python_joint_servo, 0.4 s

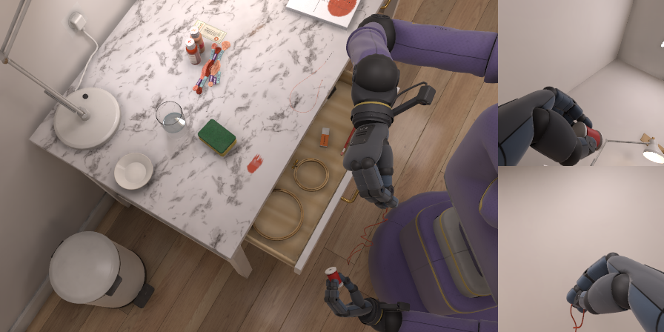R joints 79 39 -38 114 90 -46 50, 473 -58 1278, -11 89 -45, 80 35 49, 0, tips 17 41 105, 26 40 107, 7 40 107. L joints 23 -1 -29 54 -1 55 94, 527 10 851, 24 -89 38, -84 -39 -38, 8, tips 19 -27 105, 26 -50 107, 7 -50 107. Torso joints 311. Camera 675 89 1976, -2 -34 -94, -97 25 -7
right.servo_j([1.377, 0.688, -0.661, 1.985, 1.566, -0.797, 0.872])
right.gripper.move(0.000)
right.move_thumb(0.017, 0.041, 0.105)
right.move_index(0.026, 0.040, 0.107)
right.move_middle(0.007, 0.040, 0.107)
left.servo_j([0.399, -0.019, -0.514, 0.937, -0.024, 0.963, 1.646])
left.gripper.move(0.008)
left.move_thumb(0.019, -0.027, 0.105)
left.move_index(0.026, -0.050, 0.107)
left.move_middle(0.007, -0.050, 0.107)
torso.move(0.311)

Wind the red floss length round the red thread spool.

right.servo_j([1.288, 0.770, -0.752, 2.138, 1.299, -0.850, 1.270])
right.move_thumb(0.023, 0.078, 0.080)
right.move_index(0.026, 0.015, 0.086)
right.move_middle(0.007, 0.025, 0.097)
left.servo_j([0.351, 0.023, -0.517, 1.193, -0.017, 0.768, 1.656])
left.gripper.move(0.000)
left.move_thumb(0.018, -0.041, 0.101)
left.move_index(0.026, -0.040, 0.102)
left.move_middle(0.007, -0.044, 0.104)
